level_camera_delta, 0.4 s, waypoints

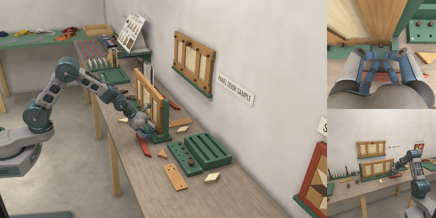R -64 836 1239, 54 82 21, -27 40 -88, 20, tips 0 -21 157, 19 0 156, 0 18 156, -18 0 156. Base. Camera 888, 1 49 87, 100 -2 0

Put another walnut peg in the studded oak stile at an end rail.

R500484412476463484516t500494501i508500501m500509501r491500501 B500500500
